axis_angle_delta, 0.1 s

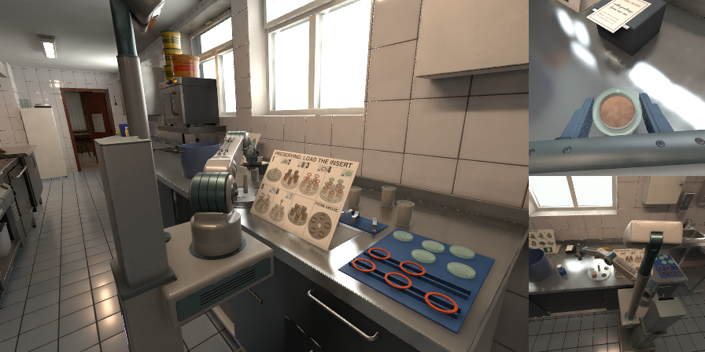R 664 644 80, 52 56 -64, 73 -68 0, 57. Base. Camera -233 -610 429, 59 76 -25, 78 -62 -3

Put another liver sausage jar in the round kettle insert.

position: -0.1 0.0 0.3; rotation: -0.25 0.97 -0.01 0.1; gripper: 5.0
base: 0.0 0.0 0.0
